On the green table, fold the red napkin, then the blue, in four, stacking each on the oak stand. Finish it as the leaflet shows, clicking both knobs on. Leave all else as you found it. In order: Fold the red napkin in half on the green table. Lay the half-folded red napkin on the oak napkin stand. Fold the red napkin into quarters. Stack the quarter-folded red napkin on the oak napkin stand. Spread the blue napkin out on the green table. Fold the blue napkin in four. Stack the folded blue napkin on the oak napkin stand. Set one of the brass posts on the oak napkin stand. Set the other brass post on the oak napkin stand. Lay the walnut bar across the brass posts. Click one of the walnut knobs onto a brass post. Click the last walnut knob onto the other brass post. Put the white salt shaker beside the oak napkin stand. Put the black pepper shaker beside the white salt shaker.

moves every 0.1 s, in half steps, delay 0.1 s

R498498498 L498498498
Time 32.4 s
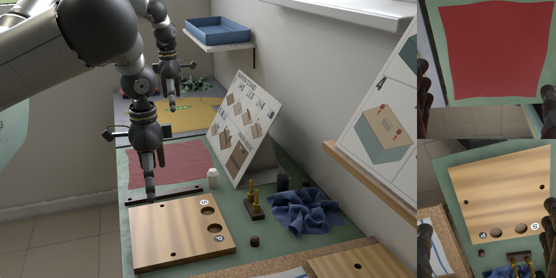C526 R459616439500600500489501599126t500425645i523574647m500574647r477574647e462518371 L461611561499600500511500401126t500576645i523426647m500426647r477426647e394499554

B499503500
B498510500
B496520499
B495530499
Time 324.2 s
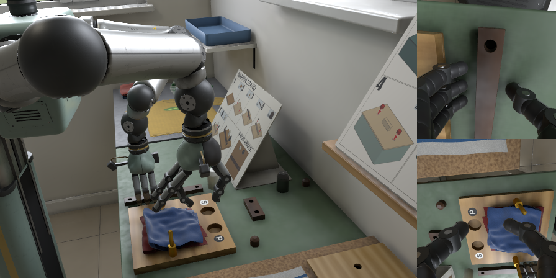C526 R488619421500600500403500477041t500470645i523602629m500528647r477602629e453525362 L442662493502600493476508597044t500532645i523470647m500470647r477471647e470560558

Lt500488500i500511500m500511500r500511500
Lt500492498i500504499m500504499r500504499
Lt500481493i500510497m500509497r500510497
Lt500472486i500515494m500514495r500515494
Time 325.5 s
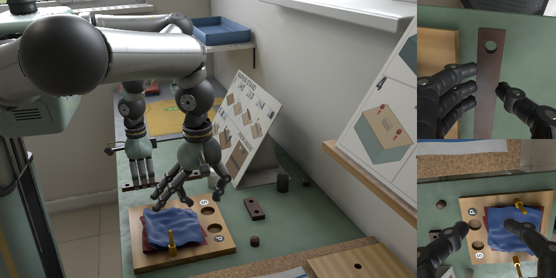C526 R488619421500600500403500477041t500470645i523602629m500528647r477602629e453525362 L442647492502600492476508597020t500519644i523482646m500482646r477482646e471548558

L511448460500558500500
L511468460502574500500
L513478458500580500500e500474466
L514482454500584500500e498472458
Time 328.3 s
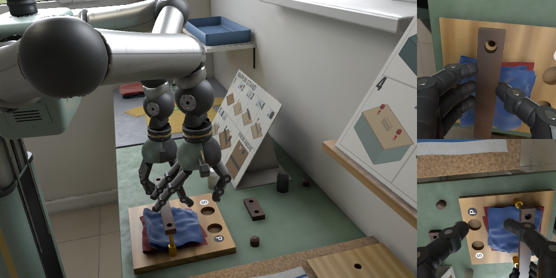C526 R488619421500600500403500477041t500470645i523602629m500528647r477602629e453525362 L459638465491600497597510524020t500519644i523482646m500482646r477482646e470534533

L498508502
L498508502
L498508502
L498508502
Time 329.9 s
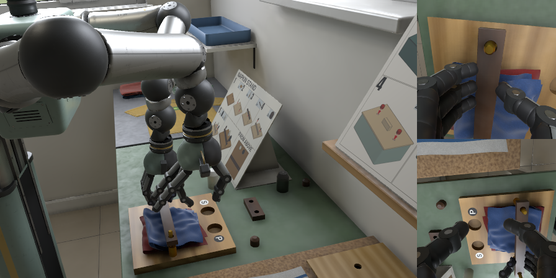C526 R488619421500600500403500477041t500470645i523602629m500528647r477602629e453525362 L459647465491600497597510524020t500519644i523482646m500482646r477482646e471540532

L498508500
L498508502
L498508502
L498508500
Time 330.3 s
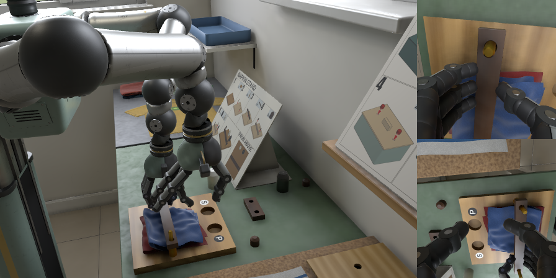C526 R488619421500600500403500477041t500470645i523602629m500528647r477602629e453525362 L459649465491600497597510524020t500519644i523482646m500482646r477482646e471541531

L496506501
hold
L498498502
hold
hold
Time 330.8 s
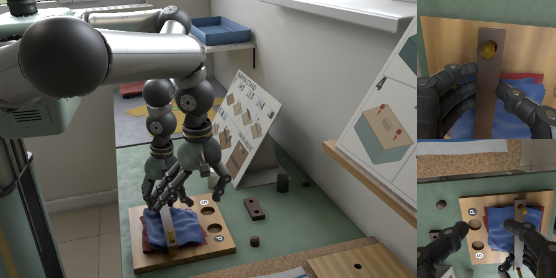C526 R488619421500600500403500477041t500470645i523602629m500528647r477602629e453525362 L459650465491600497597509524020t500520644i523482646m500482646r477482646e471542531

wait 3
Lt500483494i500510497m500510497r500511497
L498496502t500497499i500502499m500502499r500502499
Lt500501500i500499500m500499500r500499500
L498494502
L498480502i500499500m500499500r500499500
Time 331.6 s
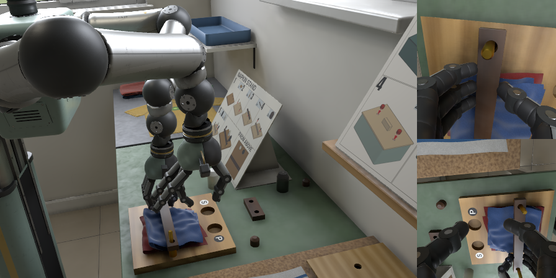C526 R488619421500600500403500477041t500470645i523602629m500528647r477602629e453525362 L459650465491600497597509524023t500521644i523481646m500481646r477481646e471542531

L498462500t500500499i500499500m500499500
L498446500t500503500i500496500m500496500r500496500
L498440502t500509500i500491500m500492500r500492500
L498460502t500510500i500490500m500490500r500490500
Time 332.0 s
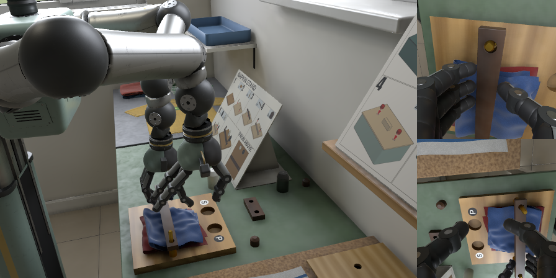C526 R489619421500600500403500477041t500470645i523602629m500528647r477602629e453525362 L459643465491600497597509524026t500522644i523479646m500479646r477479647e471537533

L498486502t500508500
hold
Lt500502501
R498500502500502500500t500499500m500502500 L499498504
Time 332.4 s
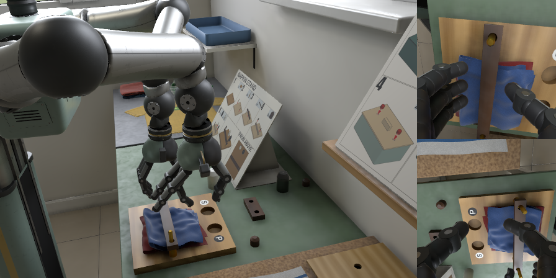C526 R488619421500600500403500477041t500470645i523602629m500528647r477602629e453525362 L459638465491600497597509524044t500532644i523470647m500470646r477470647e470534534

R505506507498510500500t500498500m500503500 L499494524
R513514510496520503500 L503490550500500498500
R522520517497528504500 L506486576
R529526520495536505500 L508482594500500498500e495478585
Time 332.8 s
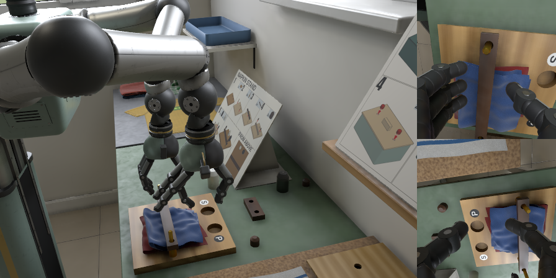C526 R490621422499600499401499485044t500469645i523602629m500530647r477602629e456525364 L460637470492600497597509524046t500533645i523469646m500469646r477469647e471533539

R535534522495544505500t500499500 L510480606502500498500e488470594
R537538521495548505500 L509480612502500498500e479470602
R539540523493552505500 L507480614502500498500
R544542525493554505500 L509478614501500496500
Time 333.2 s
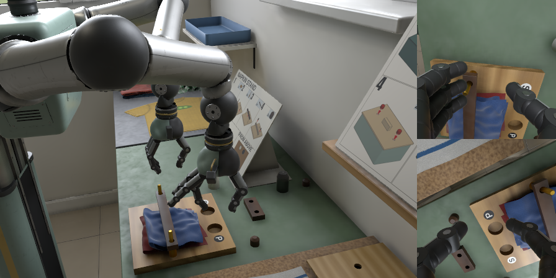C526 R498629426494600496402495517045t500468645i523602629m500531647r477602629e465528373 L462633492493600497597507524046t500533645i523469646m500469646r477469647e468528560

R546544526493556505500 L509478618
R544542525493554507500 L509478616502500498500
R541540523493554507500e538530562 L509478616e440484595
R539540521493556505500 L509478616504500497500e433484591
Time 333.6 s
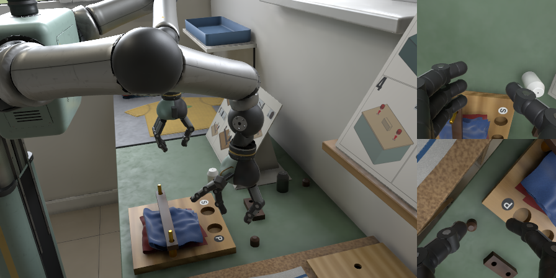C526 R508638431486599494417492556046t500468645i523602629m500531647r477602629e475534386 L465629517496600497597505524046t500533645i523469646m500469646r477469647e458524584

R533540520493556505500 L509478614e429490586
R528538516493550505500 L509478614502500498500e422496583
R526542513494534503500 L509478614501500496500e419500573
R522546511498516500500 L508480610
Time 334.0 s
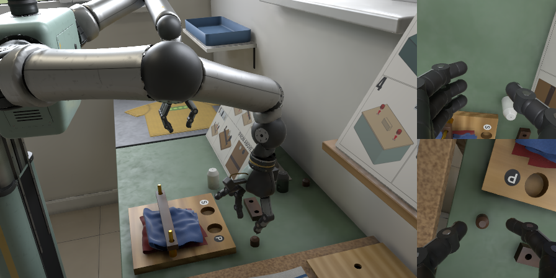C526 R516647435479598495447493585046t500468645i523602629m500531647r477602629e481542397 L467624542497600498597503524046t500533645i523469646m500469646r477469647e442521604

R511546507500506500500 L507482600502500498500
R504542503 L507482586504500497500
R500534500 L504486564
R498524498 L502490544
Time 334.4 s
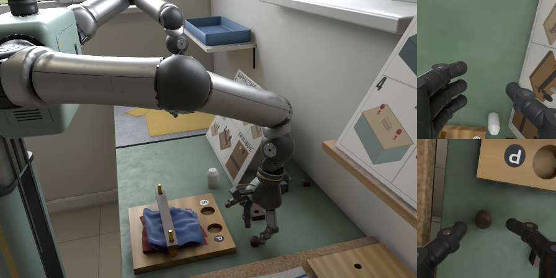C526 R519657437478597496454493589046t500468645i523602629m500531647r477602629e483549403 L470620564499600499597501524046t500533645i523469646m500469646r477469647e425523617

R497512496 L501494524
R498502498
hold
L498498498
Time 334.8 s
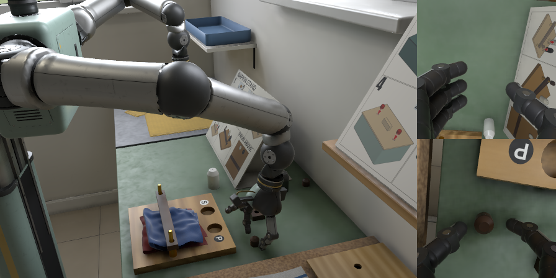C526 R519661437478597496454493589046t500468645i523602629m500531647r477602629e483551404 L470619571499600499597501524046t500533645i523469646m500469646r477469647e421525620

hold
hold
R497498496 L499498496
hold
hold
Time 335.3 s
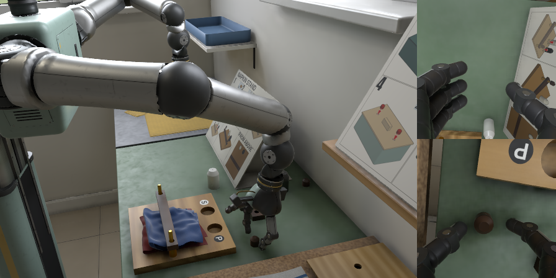C526 R519661437478598496454493588046t500468645i523602629m500531647r477602629e483551404 L470619571500600500597501524046t500533645i523469646m500469646r477469647e421524619

hold
R498498498
hold
R498502498t500503500m500496500
R499510496t500507500m500492500
R499512496t500510500m500489500
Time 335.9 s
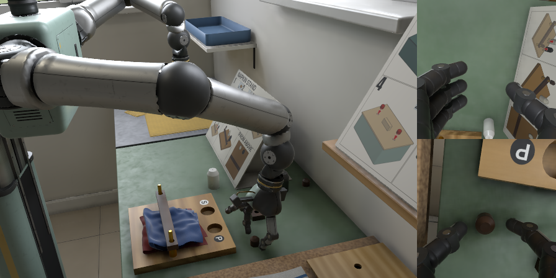C526 R519661437478598496454493588045t500468645i523602629m500530647r477602629e483551404 L470619570499600500597501524046t500533645i523469646m500469646r477469647e421524619

R498506498t500512500m500489500
Rt500511500m500494499
Rt500505500m500494500
Rt500505500m500496500
